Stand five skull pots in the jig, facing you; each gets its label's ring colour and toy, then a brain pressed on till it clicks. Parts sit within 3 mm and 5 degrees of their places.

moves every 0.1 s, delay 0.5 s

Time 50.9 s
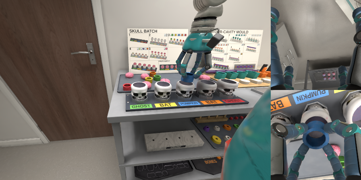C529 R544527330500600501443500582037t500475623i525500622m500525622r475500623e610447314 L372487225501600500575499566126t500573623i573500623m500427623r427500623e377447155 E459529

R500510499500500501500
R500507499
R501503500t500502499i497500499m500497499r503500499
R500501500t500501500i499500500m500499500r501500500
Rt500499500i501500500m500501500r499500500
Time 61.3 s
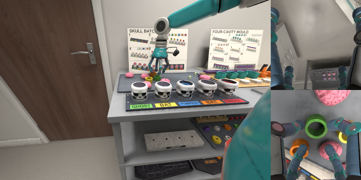C529 R529540380501600500400501502050t500468623i531500623m500531623r469500623e583464338 L372487225501600500575499566126t500573623i573500623m500427623r427500623e377447154 E459529

R501510498
R501512498
R501510498
R501507498t500505500i496500500m500496500r504500500
R501503499500500501500i495500500r505500500
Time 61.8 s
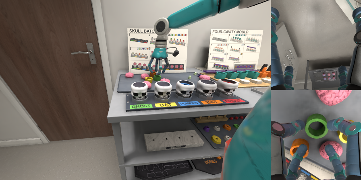C529 R529541380500600500400500502050t500468623i531500623m500531623r469500623e583465338 L372487225501600500575499566126t500573623i573500623m500427623r427500623e377447154 E459529

Rm500495500r504500500
Rt500504499i494500499m500495499r506500499
R500497499t500501500i499500500m500498500r501500500
R500491499
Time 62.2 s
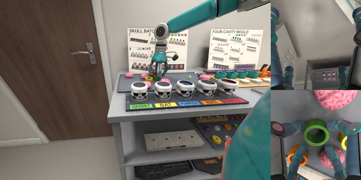C529 R529545379501600500400501502050t500468623i531500623m500531623r469500623e583467339 L372487225501600500575499566126t500573623i573500623m500427623r427500623e377447154 E459529

R499481498
R495467490
R491457480
R483460466
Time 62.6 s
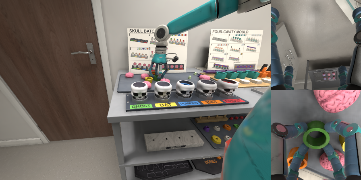C529 R529547379500600500400500502040t500474623i526500623m500527623r474500623e583467339 L372487225501600500575499566126t500573623i573500623m500427623r427500623e377447155 E459529

R476470455
R472483449
R471493446e487497505
R470498444e480499508
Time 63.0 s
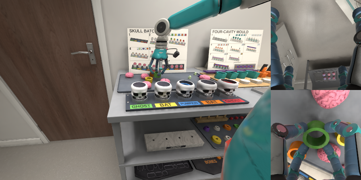C529 R527536376500600500400500502040t500474623i527500623m500527623r474500623e586462337 L372487225501600500575499566126t500573623i573500623m500427623r427500623e377447154 E459529

R470499445e476500509
R472499448e472504510
R476499454e471504509
R482502467e475505507
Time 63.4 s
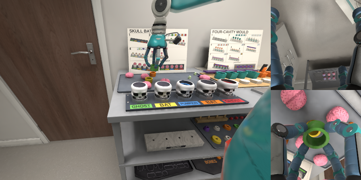C529 R518526360500600500400500502040t500474623i527500623m500527623r474500623e586459337 L372487225501600500575499566126t500573623i573500623m500427623r427500623e377447155 E459529

R489504480
R496502490
R500500496500500500500
hold
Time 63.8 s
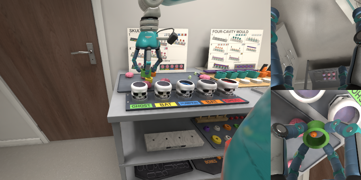C529 R505526336500600500400500502040t500474623i527500623m500527623r474500623e576459340 L372487225501600500575499566126t500573623i573500623m500427623r427500623e377447155 E459529

R500499500
R500500500
R501503500
R501506500
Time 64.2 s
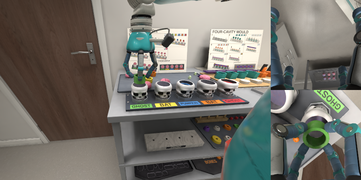C529 R499527326500600500400500502040t500474623i527500623m500527623r474500623e569460342 L372487225501600500575499566126t500573623i573500623m500427623r427500623e377447154 E459529

R501509500
R500511499
R500508499
R500503500t500496500i504500500m500504500r496500500
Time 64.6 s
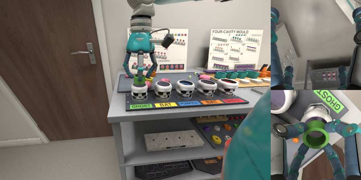C529 R499527326500600500400500502040t500474623i527500623m500527623r474500623e568461343 L372487225501600500575499566126t500573623i573500623m500427623r427500623e377447154 E459529

R501500500t500495500i505500500m500505500r495500500
R501500499i504500500
hold
Rm500501500
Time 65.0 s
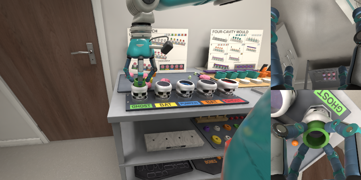C529 R499532326500600500400500502040t500474623i527500623m500527623r474500623e568463343 L372487225501600500575499566126t500573623i573500623m500427623r427500623e377447154 E459529

hold
hold
R500498496t500492500i508500500m500508500r492500500
R500497490t500491500i510500500m500509500r490500500
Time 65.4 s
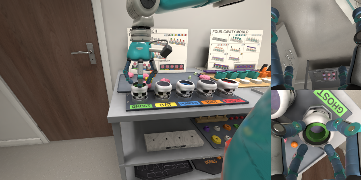C529 R499533326500600500400500502048t500469624i530500623m500530623r470500623e568464343 L372487225501600500575499566126t500573623i573500623m500427623r427500623e377447154 E459529

R500498482
R501499477
R501499480m500502500
R501499487t500499500
R500505493m500501500
R500511497
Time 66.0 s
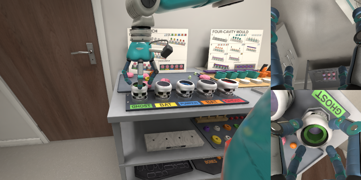C529 R499533324500600500400500502060t500463624i536500623m500536623r464500623e567464343 L372487225501600500575499566126t500573623i573500623m500427623r427500623e377447154 E459529

R500511499
R501508500
R501505500
R501503499
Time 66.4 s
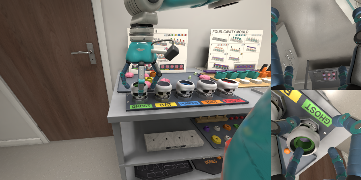C529 R499533316500600500400500502067t500460623i541500623m500540623r459500623e564464344 L372487225501600500575499566126t500573623i573500623m500427623r427500623e377447155 E459529

R502501498
R503499498
R504498498
hold
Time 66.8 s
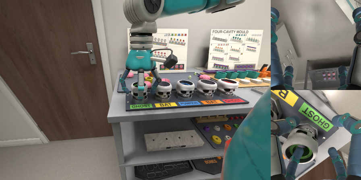C529 R499538316500600500400500502068t500459623i541500623m500540623r459500623e563467344 L372487225501600500575499566126t500573623i573500623m500427623r427500623e377447154 E459529

R502499499
R502499499
hold
hold
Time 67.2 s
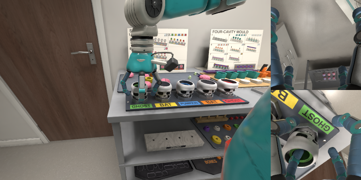C529 R500539315500600500400500502068t500459623i541500623m500540623r459500623e564468344 L372487225501600500575499566126t500573623i573500623m500427623r427500623e377447154 E459529

R500497500
R500495500
R499490500
R499485501
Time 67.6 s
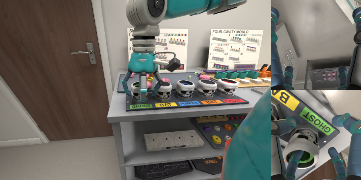C529 R501539315500600500400500502068t500459623i541500623m500540623r459500623e565468344 L372487225501600500575499566126t500573623i573500623m500427623r427500623e377447154 E459529

R500480504
R500477510
R499481517
R498488521
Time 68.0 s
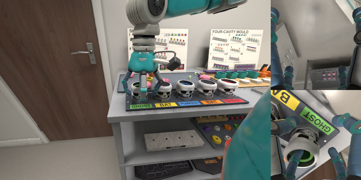C529 R501538315500600500400500502068t500459623i541500623m500540623r459500623e565467344 L372487225501600500575499566126t500573623i573500623m500427623r427500623e377447154 E459529

R497492520
R498496514
R499498507
hold
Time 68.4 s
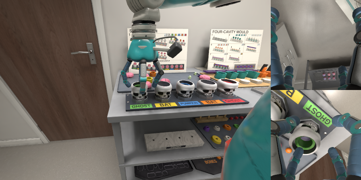C529 R500529318500600500400500502068t500459623i541500623m500540623r459500623e567462343 L372487225501600500575499566126t500573623i573500623m500427623r427500623e377447155 E459529

hold
hold
hold
R503499507500501500500t500505500i496500500m500496500r504500500
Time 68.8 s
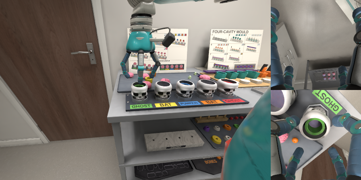C529 R499527325500600500400500502068t500459623i541500623m500540623r459500623e568461343 L372487225501600500575499566126t500573623i573500623m500427623r427500623e377447154 E459529

R507499518500504500500i495500500m500495500r505500500
R512499533500507500500t500506500i495500500m500495500r505500500e516494495
R517499546500510500500t500506500i495500500m500495500r505500500
R520498556500512500500i495500500m500495500r506500500
R522498560500512500500t500503499i496500499r504500499
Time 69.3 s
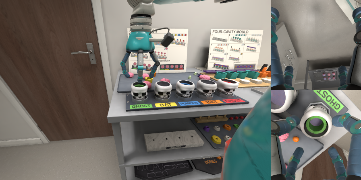C529 R499527326500600500400500502068t500460623i541500623m500540623r459500623e568461343 L372487225501600500575499566126t500573623i573500623m500427623r427500623e377447154 E459529

R522499561500512500500t500508497i489500497m500490497r511500497
R522500562500513500500t500501500i498500500m500498500r501500500
R522502561500513500500t500499501
R521507560501513500500
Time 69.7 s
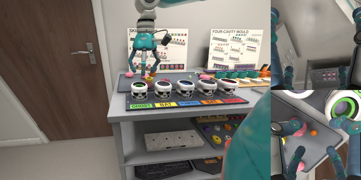C529 R505527343500600500401500514055t500467624i535500623m500535623r465500623e575459341 L372487225501600500575499566126t500573623i573500623m500427623r427500623e377447155 E459529

R520519557501513500500e484512507
R518528552500511500500t500499500m500501500
R513526538501508500500
R509519522501505500500
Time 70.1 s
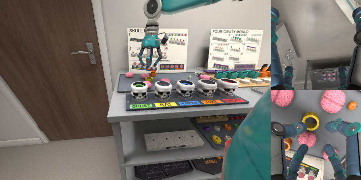C529 R516527373500600499406500535046t500471623i529500623m500529623r470500623e579461340 L372487225501600500575499566126t500573623i573500623m500427623r427500623e377447154 E459529

R504508510501502500500
hold
hold
R500499499
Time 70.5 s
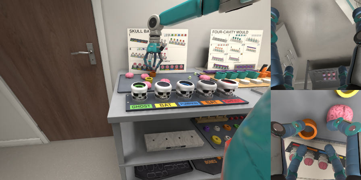C529 R523537394500600499413501548048t500469623i531500623m500531623r469500623e573467342 L372487225501600500575499566126t500573623i573500623m500427623r427500623e377447154 E459529

hold
R501502499
R501505499
R501509498
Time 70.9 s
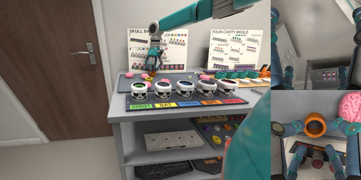C529 R525540398500600499414500551049t500469623i531500623m500531623r469500623e569471343 L372487225501600500575499566126t500573623i573500623m500427623r427500623e377447154 E459529

R502512497
R502511497
R502507498t500505500i496500500m500496500r504500500
Ri495500500r505500500
R501500499t500501500i499500500m500499500r501500500
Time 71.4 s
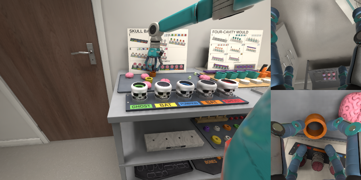C529 R525542398500600499414500551049t500469623i531500623m500531623r469500623e569471343 L372487225501600500575499566126t500573623i573500623m500427623r427500623e377447154 E459529

Rt500505498i493500498m500493498r507500498
R501497499t500501500i499500500m500498500r502500500
R501490499t500505498i493500498m500494498r507500498
R502481497t500509497i487500496m500488496r513500496
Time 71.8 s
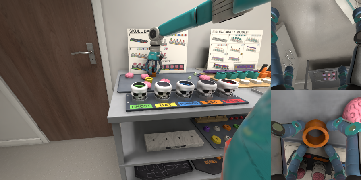C529 R525546397500600500414500551048t500470623i530500623m500531623r469500623e570473343 L372487225501600500575499566126t500573623i573500623m500427623r427500623e377447154 E459529

R507467489t500512495i483500493m500484493r517500493
R513456479t500509496i486500494m500487495r514500494
R522461466t500507498i489500496m500490497r511500496
R530474455t500505499i492500497m500492498r508500497
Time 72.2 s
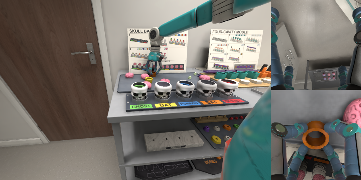C529 R526547397500600500414500551039t500474623i526500622m500526622r474500623e570473343 L372487225501600500575499566126t500573623i573500623m500427623r427500623e377447154 E459529

R534487448m500493498
R535495445t500504499i494500498m500494498r506500498
R535499445t500503499i496500499m500496499r504500499
R536499445t500502499i497500499m500498499r503500499
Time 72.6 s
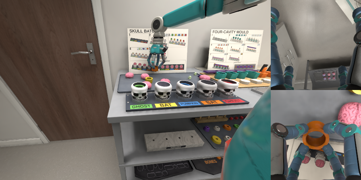C529 R528534392500600500414500551036t500476622i524500622m500524622r476500622e578466341 L372487225501600500575499566126t500573623i573500623m500427623r427500623e377447154 E459529

R536499445t500501500i498500500m500499500r502500500
R534500446i499500500m500500499r501500500e528480455
R532500450m500499500e524483455
R528499455500500500500t500501499m500499500e518484457
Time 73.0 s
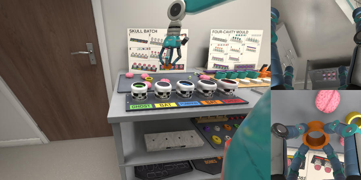C529 R542527371500600500414500551036t500475623i525500622m500525622r475500622e598456329 L372487225501600500575499566126t500573623i573500623m500427623r427500623e377447155 E459529

R522499467i499500499m500500501r501500499e512487466
R513499480t500500499
R506499491t500501500m500499499
Rt500504499i494500498m500495498r506500498
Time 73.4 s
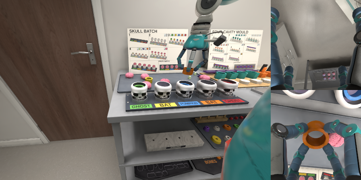C529 R559527344500600500414500551038t500475623i526500623m500526622r474500623e615444305 L372487225501600500575499566126t500573623i573500623m500427623r427500623e377447155 E459529

Rt500507498i489500497m500490496r510500497
Rt500508497i489500496m500490496r511500496
R500499500t500506498i491500497m500492497r509500497
R500503499t500505499i493500498m500494499r507500498
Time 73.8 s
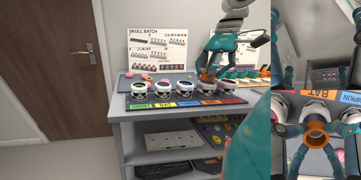C529 R566527332500600500414500551039t500474622i526500623m500527623r474500623e618440295 L372487225501600500575499566126t500573623i573500623m500427623r427500623e377447155 E459529

R501507499t500504499i494500498m500495499r506500498
R501509499t500503499i495500498m500496499r505500498
R501510499t500502499i497500499m500497499r504500499
R500507500t500501499i498500499m500499499r502500499
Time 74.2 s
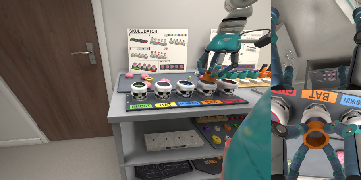C529 R567527332500600500414500551036t500476622i524500622m500525622r475500622e619440294 L372487225501600500575499566126t500573623i573500623m500427623r427500623e377447155 E459529

R500503500i499500500m500499500r501500500
R500501500t500501500i499500500m500499500
Rt500499500i501500500m500501500r499500500
R501500500t500498500i502500500m500502500r498500500
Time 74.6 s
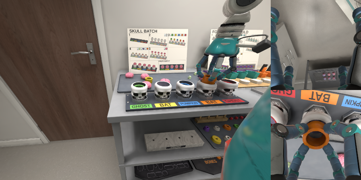C529 R567531331500600500414500551037t500475623i525500622m500525623r475500622e618440295 L372487225501600500575499566126t500573623i573500623m500427623r427500623e377447155 E459529

Rt500497500i503500500m500503500r497500500
Rt500497500i503500500m500503500r497500500
Rt500497500i503500500
Rt500497500m500502500r498500500
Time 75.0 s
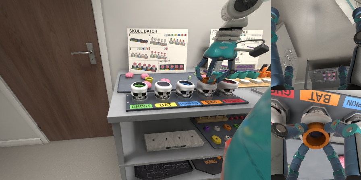C529 R567533332500600500414500551039t500474623i526500623m500526623r474500623e617440297 L372487225501600500575499566126t500573623i573500623m500427623r427500623e377447155 E459529

Ri502500500
R500498500
R497492501500502500500m500501500r499500500
R493487505500507500500
R483490513500518500500
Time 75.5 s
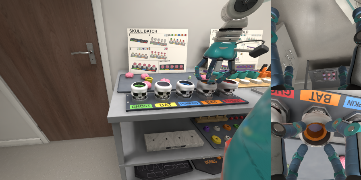C529 R567533332500600500414500551047t500470623i530500623m500530623r470500623e618440297 L372487225501600500575499566126t500573623i573500623m500427623r427500623e377447155 E459529

R472495522500528500500
R462498529500538500500
R455498534500545500500
R453498535500547500500
R452499535500547500500
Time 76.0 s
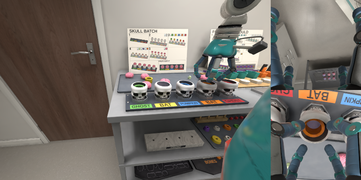C529 R566530333500600500417500555049t500469623i531500623m500531623r469500623e617441297 L372487225501600500575499566126t500573623i573500623m500427623r427500623e377447155 E459529

R453501534500547500500
R453504534501548500500e458519535
R455513533501545500500
R461522529501540500500
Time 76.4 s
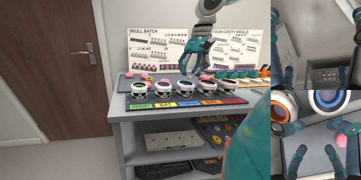C529 R550529345500600500456500590049t500469623i531500623m500531623r469500623e610448315 L372487225501600500575499566126t500573623i573500623m500427623r427500623e377447154 E459529

R472524521500530500500
R484517513501518501500
R493508506501509501500
hold
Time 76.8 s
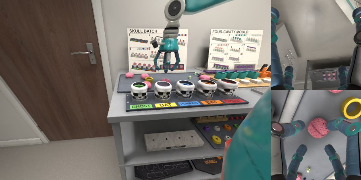C529 R529530360500600499526501597049t500469623i531500623m500531623r469500623e593458332 L372487225501600500575499566126t500573623i573500623m500427623r427500623e377447154 E459529

hold
R501499499
hold
R500502499
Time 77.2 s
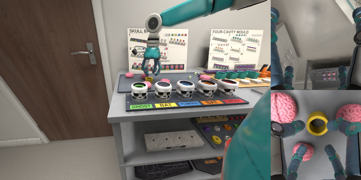C529 R516540370500600499566500575049t500469623i531500623m500531623r469500623e579466340 L372487225501600500575499566126t500573623i573500623m500427623r427500623e377447154 E459529

R500505499
R500510499
R500512499
R499510499
